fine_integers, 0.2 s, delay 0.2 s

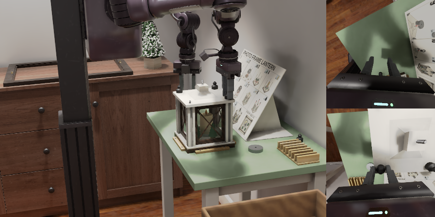R 426 -113 199, 0 -1 -100, -6 100 -1, 31. L 370 228 132, 0 0 -100, 89 -46 0, 38. Base. Camera -124 -1646 682, 19 93 -31, 98 -21 -4
42559,-11313,19921,927,-31393,96,3093,37001,22762,13247,-26791,-16352,-38,3787,0,0,0

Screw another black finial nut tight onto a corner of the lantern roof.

42621,-11315,19832,2019,-31328,102,3889,36988,22730,13259,-26789,-16348,-45,3787,8,-9,-1
